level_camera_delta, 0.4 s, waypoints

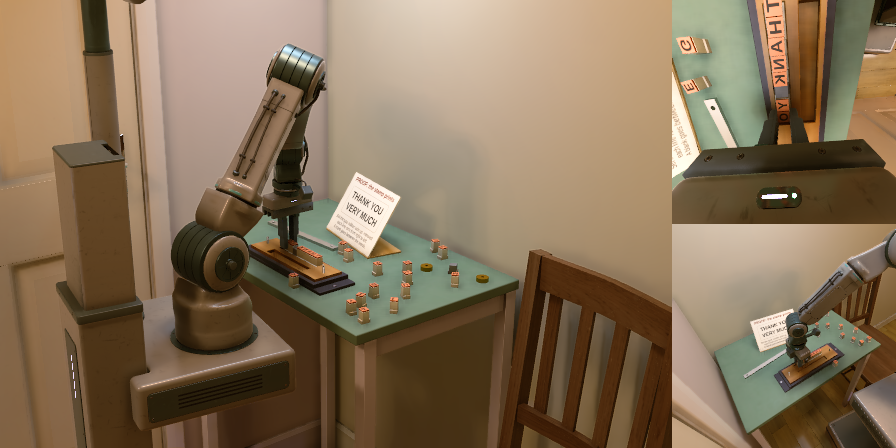R -113 800 2082, 0 100 0, -80 0 -60, 15. Base. Camera 843, 0 34 94, 100 0 0

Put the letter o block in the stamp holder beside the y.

R500500500500500499513 B500500500
